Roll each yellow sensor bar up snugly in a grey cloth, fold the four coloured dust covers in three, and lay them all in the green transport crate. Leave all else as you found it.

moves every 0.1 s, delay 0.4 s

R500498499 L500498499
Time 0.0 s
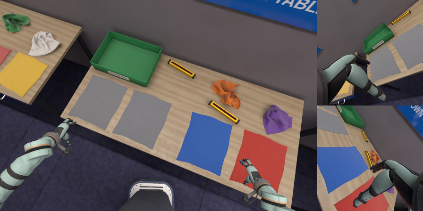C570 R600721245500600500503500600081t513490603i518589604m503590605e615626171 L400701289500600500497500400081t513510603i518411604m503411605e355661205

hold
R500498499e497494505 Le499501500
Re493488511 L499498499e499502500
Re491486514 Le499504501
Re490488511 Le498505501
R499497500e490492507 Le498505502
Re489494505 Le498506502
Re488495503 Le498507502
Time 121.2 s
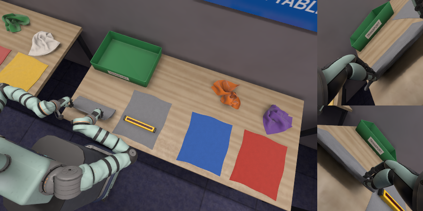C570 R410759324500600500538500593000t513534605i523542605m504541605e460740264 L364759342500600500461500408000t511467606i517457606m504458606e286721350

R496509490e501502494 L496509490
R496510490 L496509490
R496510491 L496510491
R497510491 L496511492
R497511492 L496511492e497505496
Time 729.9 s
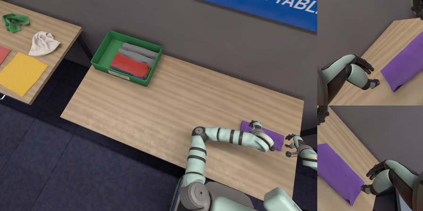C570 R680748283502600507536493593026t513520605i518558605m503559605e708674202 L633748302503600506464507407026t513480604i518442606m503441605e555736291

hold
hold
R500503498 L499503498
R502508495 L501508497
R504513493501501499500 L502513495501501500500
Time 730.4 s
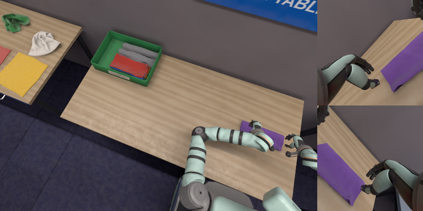C570 R680748283502600507536493593026t513520605i518558605m503559605e709674202 L633748302502600506464507407026t513480604i518442606m503441605e556736291

R505517492501502499500 L503517494
R504519493 L502520494501501499500
R503520493 L501520495
R503520493501501500500 L501520496
R502520494 L501520496
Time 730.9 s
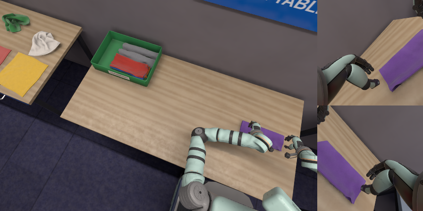C570 R681752282503600507536493593026t513520605i518558605m503559605e710676202 L633752301502600507463507407026t513480604i518442606m503441605e556738290

R502520495 L501521495501501500500
R501521495501500499500e501511509 L500520495
R500521496 L499521496
R499520497 L499520498500500499500
R499516498 L499516499
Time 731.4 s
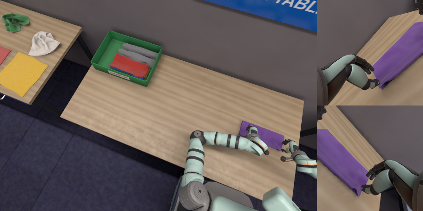C570 R684765278503600508538491592026t513520605i518558605m503559605e713684203 L635765298503600508463509408026t513480604i518442606m503441605e554747287

R499511499 L499510499
R499504500 L499505499
hold
Rt500499500
hold
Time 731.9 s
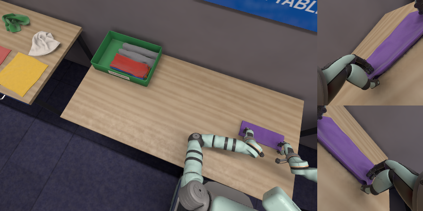C570 R684776277504600509538490592026t513520605i518558605m503559605e713689207 L636776297504600509462509408026t513480604i518442606m503441605e553751285

hold
Rt501499500
R499500499t500505500i500495500m500495500 Lt500495500i500506500m500505500
R499500498 L498499499
Ri500495500 L498499498i500507500m500506500
R499500498t500505500i500495500m500495500 Lt500496500i500507500m500506500
Rt500506500i500495500m500495500 L499499498t500496500i500507500m500506500
R499500499i500495500m500495500 L499499498i500507500m500506500
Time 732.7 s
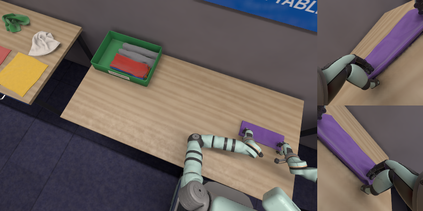C570 R684777277504600509538490592023t512521605i518556605m503557605e714690207 L635777297504600509462509408022t513478604i518444606m503443606e552752284

R499500499t500506500i500495500m500495500 L499501498t499496500i500508499m500506499
Rt500507499i500495500m500495500 L499503499t499495500i500508499m500506500
Rt501507499i500494500m500495500 L499504500i500507498m500502500
R500501500t500507499i500494499m500495500 L499504500t500494500i500506498
Ri500493499m500494500 Lt500496499i500502499m500502499
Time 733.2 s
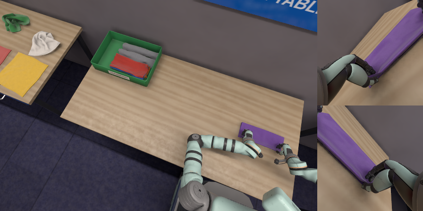C570 R684777276504600509538490592012t512526605i518549605m503551605e714690207 L635777296504600509462510408009t513473605i518453606m503450606e552752284

Rt501505498i500495498m501498499 L499503500t501490497i499505498m500505498
Rt501512496i499492497m501495498 Lt501484494i498510496m500507497
Rt502519493i499489495m501493496 Lt502480492i498512494m501508497
Rt502521492i499489495m500492497
hold
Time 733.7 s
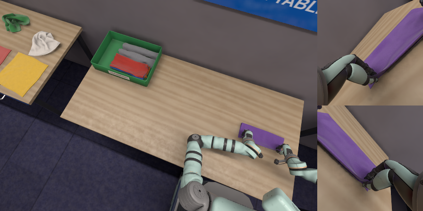C570 R684777276504599509538490592002t512530605i518543606m503546606e714690207 L635777296504600509462510408003t513471605i518460605m503453606e552753284

L499502500t502481493
Li497511495
R499501499
hold
hold
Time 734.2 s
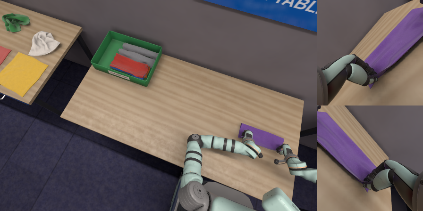C570 R684777276504599509538490592000t510530605i515539604m503545605e714690207 L635777296504600509462510408000t513470605i519460605m504456605e552753284

R499498499 L499498500
R500494499499500501500 L499494500
R500488500 L500488501
R500483501 L500483501
R500481502 L500482502
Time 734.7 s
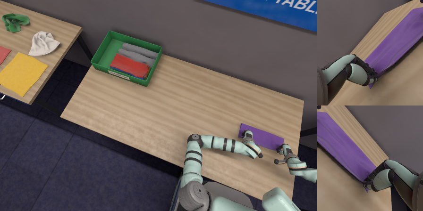C570 R684777276504599509538490592000t510530605i515540604m502544605e714690207 L635777296504600509462509408000t513470605i520461604m504457605e552753284

R500482503 L501482503
R501483505499500500500 L501483505
R502484507 L501484507500500501500
R502487507e496491502 L501487506
R501490505 L501490504
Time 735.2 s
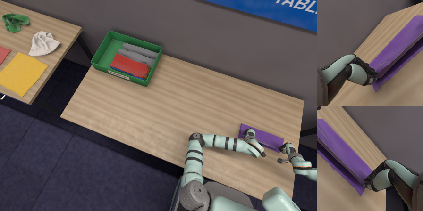C570 R685769277503600509538491592000t510530605i515540604m503543605e713686204 L636770298504600509462509408000t512469604i520461604m504458604e554749286

R500494502
L499497500
hold
hold
hold
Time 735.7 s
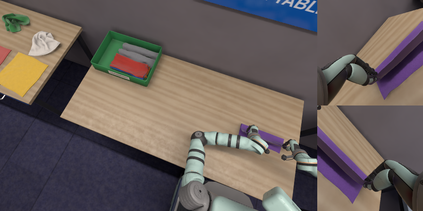C570 R686764280503600508538492592000t510530605i515540604m503543605e712682203 L637764301503600508462509408000t512469604i520461604m504457604e556746287

R499498500 L498499499
R500495501 L499495501
R502488504 L501489504
R503480508 L503481508
R504473511 L503473511
R503468511 L502468510499500499500
R502467508 L501466507
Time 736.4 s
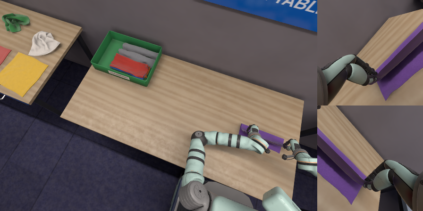C570 R686763281503600508538492592000t510530605i515540604m503543605e712682203 L637763301503600509462509408000t512469604i520461604m504458604e556746287

R500466504 L498466504
R497465501e494486495 L496466500
R495465499e494485494 L494465499
R492465498e494487494 L492465498
R490466498e494488495 L490465497
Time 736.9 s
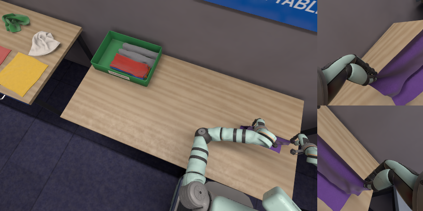C570 R689746286503600508538492592000t510530605i515540604m503543605e710675199 L639746307504600507462508408000t512469604i520461604m504458604e561735290

R490466498 L488466497
R488466498 L487467497e490468506
R487469497e496494500 L486469497e486464506
R485470496e497496501 L483470496
R483472496 L482471496
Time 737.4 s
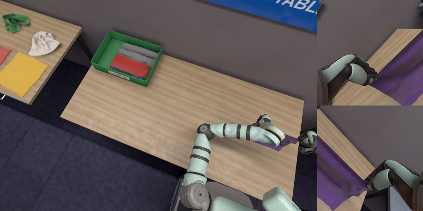C570 R685727286503600508538492592000t510530605i515540604m503543605e707668195 L635728306504600508462509408000t512469604i520461604m504457604e560722293

R480472497 L480472496e480470502
R478472496e492492505 L477473496
R475473495e492492506 L474473495
R474475495e490490507 L473474494
R476479495e492494509 L475478495500499501500
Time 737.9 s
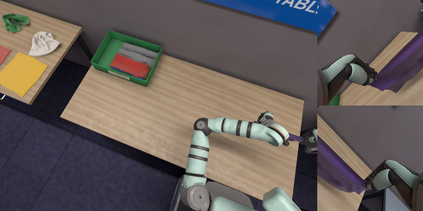C570 R678713285503600508538492592000t510530605i515540604m503543605e705664194 L628713304504600508462509408000t512469604i520461604m504457604e553707295

R481483496e494497508 L480484496
R488490498 L487490497
R495496499 L494495499
L499497499
hold
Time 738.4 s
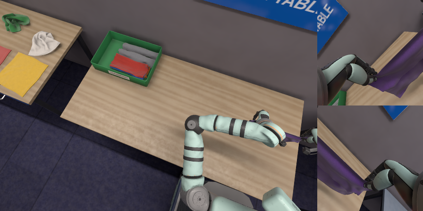C570 R665700282503600508538492592000t510530605i515540604m503543605e700659196 L615701302504600508463509408000t512469604i520461604m504457604e541693294

hold
hold
hold
hold
hold
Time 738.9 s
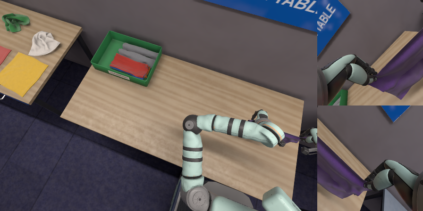C570 R663699282503600508538492592000t510530605i515540604m503543605e698658198 L613699302503600508463508408000t512469604i520461604m504457604e538691294

hold
hold
hold
hold
hold
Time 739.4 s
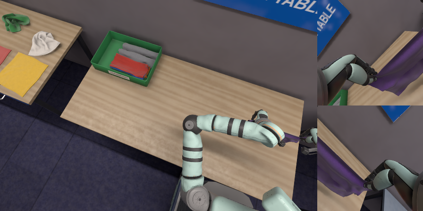C570 R663699282503600508538492592000t510530605i515540604m503543605e698658198 L613699302503600508463508408000t512469604i520461604m504457604e538691294

hold
hold
hold
hold
B500502500
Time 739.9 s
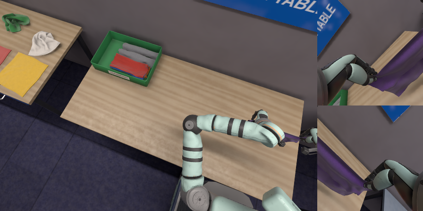C570 R663699282503600508538492592000t510530605i515540604m503543605e698658198 L613699302503600508463508408000t512469604i520461604m504457604e538691294

B501507500
R498498499 B501513499
B501519499
B502525500
B503531499
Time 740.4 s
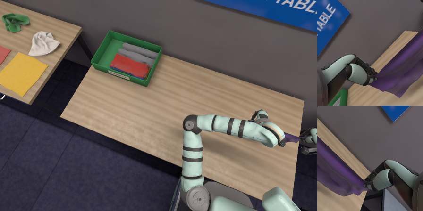C570 R662699282503600508538492592000t510530605i515540604m503543605e698658198 L613699302503600508463508408000t512469604i520461604m504457604e538691294

B503535499
B503540499
B504545499
B504550499
B504554498
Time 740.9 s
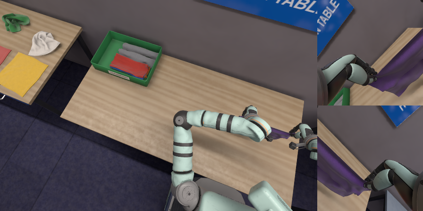C570 R650699288503600508538492592000t510530605i515540604m503543605e687658203 L601699308503600508462508408000t512469604i520461604m504457604e527691299

B505557498
B505560499
B505564498
B505566498
B505568498
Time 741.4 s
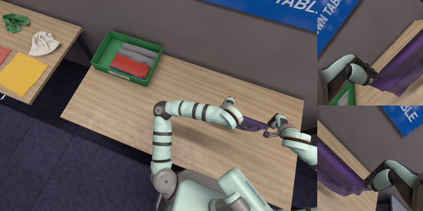C570 R624699301503600508539492592000t510530605i515540604m503543605e659658216 L574699321503600508462508408000t512469604i520461604m504457604e499691314

B506570498
B506572498
B506572498
B506572498
B506572498
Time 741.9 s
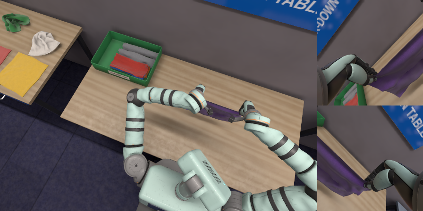C570 R591699317503600508539492592000t510530605i515540604m503543605e625658231 L542699337503600508461508408000t512469604i520461604m504457604e467691330

R500498498 B506572498
B506571498
B505569498
B505567498
B505565498
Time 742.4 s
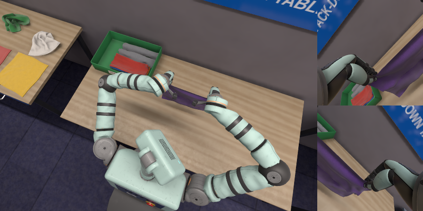C570 R556699334503600508540492591000t510530605i515540604m503543605e590658248 L507699355503600508461508409000t512469604i520461604m504457604e432691349

B505562499
B505558499
B505555498
B504551498
B504546499
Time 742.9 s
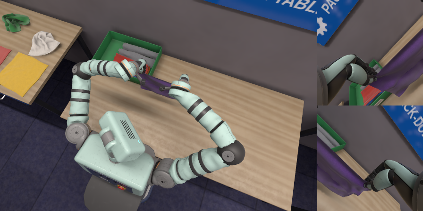C570 R524699350503600507541492591000t510530605i515540604m503543605e557658264 L475699372504600508460508409000t512469604i520461604m504457604e400691366

B503542499
B503537499
B503532499
B502527499
B501521499
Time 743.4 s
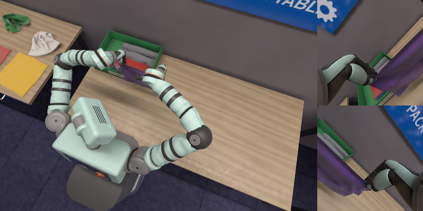C570 R500699363504600507541492591000t510530605i515540604m503543605e533658276 L451699384504600507459508409000t512469604i520461604m504457604e376691379

B501515500
B501510500
hold
hold
hold
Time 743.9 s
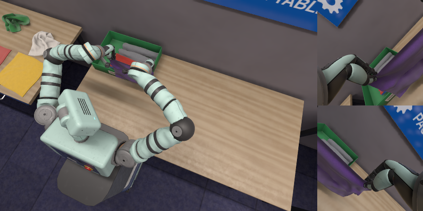C570 R488699369504600507541492591000t510530605i515540604m503543605e522658282 L439699390504600507459508409000t512469604i520461604m504457604e366691384

hold
hold
hold
hold
hold
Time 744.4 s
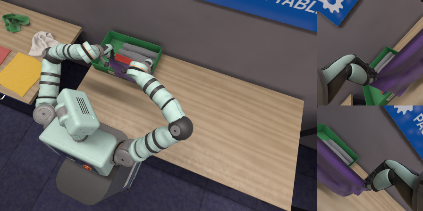C570 R488699369503600508541492591000t510530605i515540604m503543605e520658283 L439699391503600508459508409000t512469604i520461604m504457604e364691386

R496499503 L496499502
R492499508500499500500 L492499506500499500500
R488498514500498500500 L487498512500498500500
R485498517501497499500 L483498515500498500500
R484498518 L482499516500498500500
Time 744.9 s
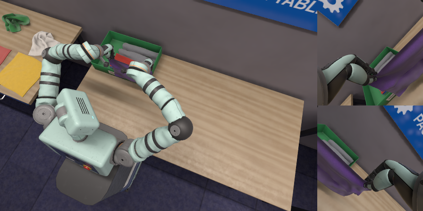C570 R487699370503600507541492591000t510530605i515540604m503543605e519658284 L438699391503600508459508409000t512469604i520461604m504457604e363691386

R484499518500498500500 L483499516501498500500e490514503
R485499517 L484498515
R485499517501499500500 L485499515
R485499517 L484499515500499500500
R485500517 L483500516
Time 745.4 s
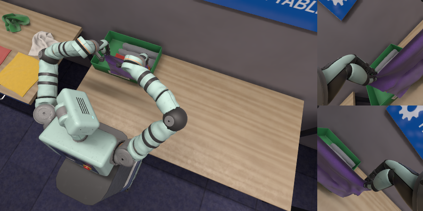C570 R480699378504600508538491592000t510530605i515540604m503543605e515657291 L431699399504600507462508408000t512469604i520461604m504457604e358693386

R483503518 L483503518
R483508518500499501500 L483507518500500501500e493521502
R486511516499500501500 L486511515
R490513512 L490513512499500501500
R494515506500500500500 L494514507
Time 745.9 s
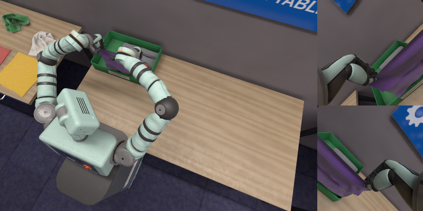C570 R471700390504600508537491593000t510530605i515540604m503543605e506657304 L422700409504600508463508407000t512469604i520461604m504457604e350701387

R497517502 L497516502
R499520500499500501500 L499520500500500501500
R500522500 L500522500499500501500e501522500
R500520500 L500519500
R501515499 L500514499
